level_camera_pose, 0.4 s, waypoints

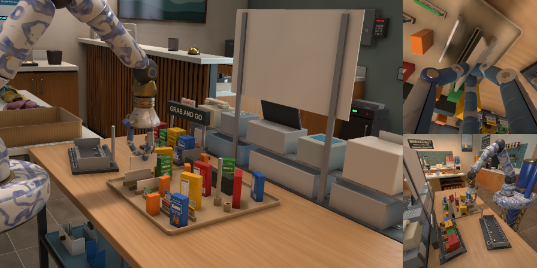R -153 386 1187, 0 100 0, -57 0 82, 0, tips 0 -9 146, 6 5 144, -5 5 146. Base. Camera 491, 1 25 97, 100 -5 0
R462597547500600500443500582000t500500500i500500500m500500500 B500500500

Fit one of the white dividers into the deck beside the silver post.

R451572556499600500441499581027t500525484i474483477m528482474
